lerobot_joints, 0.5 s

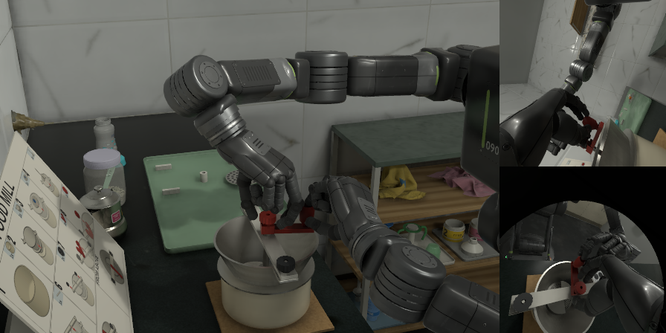R joints 98 -2 -79 33 121 -108 -98, 520 20 172, 0 0 -100, -80 60 0, 33, tips 14 23 124, 24 71 125, 6 71 125, -10 40 65, -22 40 59. L joints 47 47 -43 107 142 -42 -106, 454 46 180, 41 -80 -44, 39 59 -71, 15, tips 15 -32 124, 24 -62 125, 6 -62 125, -10 -40 65, -21 -39 59. Torso joints 255. Base. Camera 739 738 589, -23 -88 -41, -97 26 -1
{"right_j1.pos": 98.5, "right_j2.pos": -2.3, "right_j3.pos": -79.1, "right_j4.pos": 33.5, "right_j5.pos": 120.6, "right_j6.pos": -108.1, "right_j7.pos": -98.5, "right_grip.pos": 35, "right_thumb_x.pos": 14.4, "right_thumb_y.pos": 22.5, "right_thumb_z.pos": 123.9, "right_index_x.pos": 24.0, "right_index_y.pos": 71.0, "right_index_z.pos": 125.0, "right_middle_x.pos": 6.0, "right_middle_y.pos": 70.9, "right_middle_z.pos": 124.9, "right_ring_x.pos": -10.0, "right_ring_y.pos": 40.1, "right_ring_z.pos": 65.3, "right_little_x.pos": -21.6, "right_little_y.pos": 39.7, "right_little_z.pos": 58.6, "left_j1.pos": 46.7, "left_j2.pos": 47.0, "left_j3.pos": -43.4, "left_j4.pos": 107.3, "left_j5.pos": 141.6, "left_j6.pos": -41.7, "left_j7.pos": -105.6, "left_grip.pos": 15, "left_thumb_x.pos": 15.0, "left_thumb_y.pos": -32.1, "left_thumb_z.pos": 124.2, "left_index_x.pos": 23.5, "left_index_y.pos": -61.9, "left_index_z.pos": 125.3, "left_middle_x.pos": 6.3, "left_middle_y.pos": -61.6, "left_middle_z.pos": 125.4, "left_ring_x.pos": -9.5, "left_ring_y.pos": -40.3, "left_ring_z.pos": 65.4, "left_little_x.pos": -21.4, "left_little_y.pos": -39.2, "left_little_z.pos": 59.1, "t1.pos": 254.8, "forward.pos": 0.0, "left.pos": 0.0, "turn_left.pos": 0.0}

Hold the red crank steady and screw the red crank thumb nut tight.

{"right_j1.pos": 99.9, "right_j2.pos": -2.1, "right_j3.pos": -83.1, "right_j4.pos": 33.6, "right_j5.pos": 124.4, "right_j6.pos": -106.8, "right_j7.pos": -98.6, "right_grip.pos": 23, "right_thumb_x.pos": 15.4, "right_thumb_y.pos": 27.0, "right_thumb_z.pos": 123.9, "right_index_x.pos": 24.0, "right_index_y.pos": 66.4, "right_index_z.pos": 125.0, "right_middle_x.pos": 6.0, "right_middle_y.pos": 65.9, "right_middle_z.pos": 124.9, "right_ring_x.pos": -10.0, "right_ring_y.pos": 40.1, "right_ring_z.pos": 66.1, "right_little_x.pos": -21.6, "right_little_y.pos": 38.7, "right_little_z.pos": 59.6, "left_j1.pos": 46.9, "left_j2.pos": 47.0, "left_j3.pos": -43.4, "left_j4.pos": 107.4, "left_j5.pos": 141.6, "left_j6.pos": -41.7, "left_j7.pos": -105.5, "left_grip.pos": 15, "left_thumb_x.pos": 14.7, "left_thumb_y.pos": -32.9, "left_thumb_z.pos": 124.1, "left_index_x.pos": 23.5, "left_index_y.pos": -61.8, "left_index_z.pos": 125.3, "left_middle_x.pos": 6.6, "left_middle_y.pos": -61.1, "left_middle_z.pos": 125.5, "left_ring_x.pos": -9.6, "left_ring_y.pos": -40.3, "left_ring_z.pos": 65.5, "left_little_x.pos": -21.2, "left_little_y.pos": -39.6, "left_little_z.pos": 59.9, "t1.pos": 253.9, "forward.pos": 0.0, "left.pos": 0.0, "turn_left.pos": 0.0}
